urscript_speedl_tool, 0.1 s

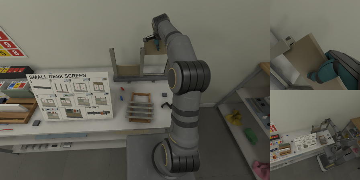R 141 415 626, 23 97 0, 0 0 100, 8, tips 13 28 105, 18 48 106, 4 49 105. Base. Camera 694, 0 81 59, 100 0 0

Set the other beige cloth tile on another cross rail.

speedl(in_tool([0.041, 0.005, 0.143, 0.00, 0.00, 0.00]), a=5)
rq_move(255)
set_thumb([0.000, 0.000, 0.000])
set_index([0.000, 0.000, 0.000])
set_middle([0.000, 0.000, 0.000])
set_base([0.000, 0.000, 0.00])
